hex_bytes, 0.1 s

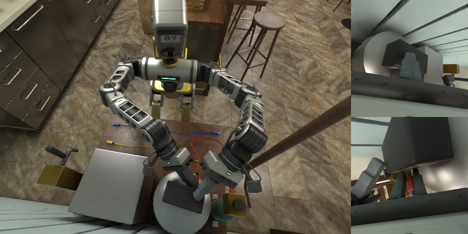R 62 547 79, 58 50 -64, -55 82 14, 16. L 71 495 44, -59 57 -57, -78 -58 23, 0. Base. Camera 838, 1 86 51, 100 -1 0

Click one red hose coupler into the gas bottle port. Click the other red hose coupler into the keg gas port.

75E7BD7CE8147867E0FFF800800800800800800FFA8048007FE
